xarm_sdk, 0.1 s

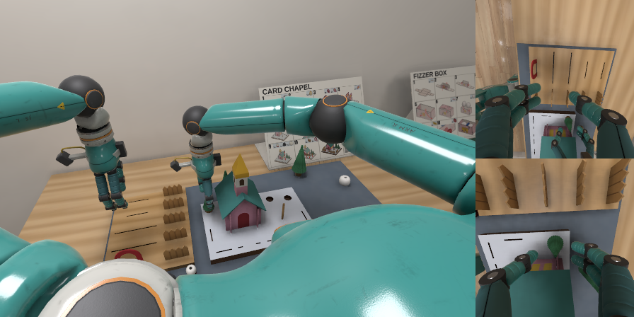R 492 123 912, 0 0 -100, 100 0 0, 51, tips 0 -35 145, 12 33 146, -12 33 146. L 427 324 1023, 0 0 -100, 100 0 0, 43, tips 0 30 146, 12 -29 147, -12 -29 147. Base. Camera -69 156 1429, 80 -18 -58, -24 -97 -3
right.set_servo_cartesian([492.0, 122.6, 912.2, 180.0, 0.2, 90.1])
right.set_gripper_position(343)
right.move_thumb(0.0, -34.7, 145.3)
right.move_index(11.5, 33.4, 146.5)
right.move_middle(-11.5, 33.4, 146.3)
left.set_servo_cartesian([426.6, 323.7, 1022.5, -180.0, 0.0, 89.9])
left.set_gripper_position(288)
left.move_thumb(0.0, 30.4, 145.6)
left.move_index(11.5, -29.4, 146.9)
left.move_middle(-11.5, -29.4, 146.8)
base.move(0.0, 0.0, 0.0)

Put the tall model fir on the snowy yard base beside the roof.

right.set_servo_cartesian([492.0, 120.6, 956.2, 180.1, 0.2, 90.1])
right.set_gripper_position(358)
right.move_thumb(0.0, -35.9, 145.3)
right.move_index(11.5, 34.8, 146.4)
right.move_middle(-11.5, 34.8, 146.3)
left.set_servo_cartesian([426.6, 323.6, 1022.6, -180.0, -0.1, 89.9])
left.set_gripper_position(286)
left.move_thumb(0.0, 30.5, 145.5)
left.move_index(11.5, -29.5, 146.8)
left.move_middle(-11.5, -29.5, 146.7)
